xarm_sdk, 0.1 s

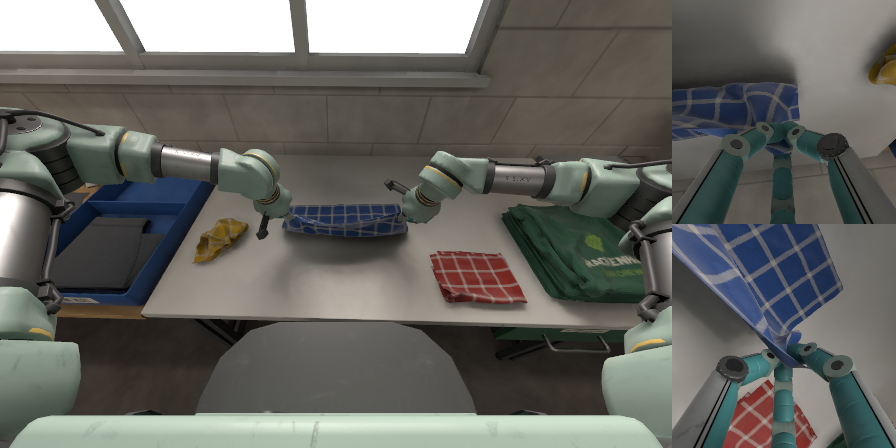R 546 -210 953, 40 -1 -92, 44 -88 20, 0, tips 0 -5 147, 8 6 148, -6 3 148. L 557 158 955, 42 1 -91, -32 94 -14, 0, tips 0 5 148, 3 -5 148, -9 -7 149. Base. Head 0 49. Camera 105 0 1429, 66 0 -75, 0 -100 0
right.set_servo_cartesian([546.0, -210.0, 953.2, 167.5, -20.1, 31.0])
right.set_gripper_position(0)
right.move_thumb(0.0, -5.4, 147.3)
right.move_index(8.2, 6.3, 148.2)
right.move_middle(-6.0, 2.7, 147.7)
left.set_servo_cartesian([557.4, 157.6, 954.5, -171.2, 23.6, -157.5])
left.set_gripper_position(0)
left.move_thumb(0.0, 4.7, 148.2)
left.move_index(3.4, -4.5, 147.5)
left.move_middle(-8.6, -7.1, 149.2)
base.move(0.0, 0.0, 0.0)
head.move(0.0, 48.6)

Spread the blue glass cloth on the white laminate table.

right.set_servo_cartesian([515.9, -209.3, 927.7, 168.4, -18.8, 30.7])
right.set_gripper_position(149)
right.move_thumb(0.0, 16.0, 133.6)
right.move_index(-19.6, -11.1, 126.5)
right.move_middle(19.7, -11.8, 126.4)
left.set_servo_cartesian([527.3, 158.4, 929.1, -171.9, 22.2, -157.8])
left.set_gripper_position(171)
left.move_thumb(0.0, -18.9, 133.4)
left.move_index(-22.0, 12.8, 126.0)
left.move_middle(20.5, 12.2, 126.9)
base.move(0.0, -0.1, 0.0)
